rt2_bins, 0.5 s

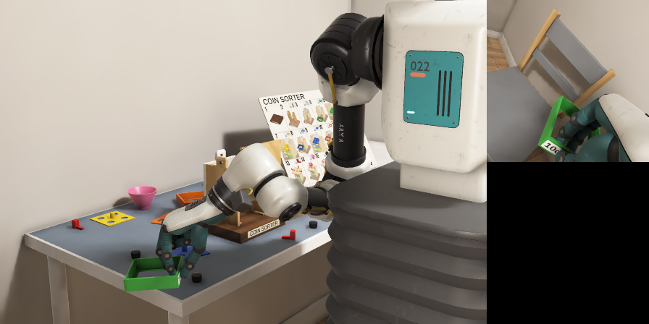R 268 -352 83, 10 -12 -99, 63 -76 16, 0, tips 15 39 124, 24 54 125, 6 54 125, -10 43 56, -22 42 51. Base. Camera 921 359 516, -73 -63 -24, -65 76 -1

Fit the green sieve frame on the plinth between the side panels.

0 129 128 128 128 129 128 255 128 128 128 128 128 128 128 128 128 128 128 128 128 128 128 112 136 107
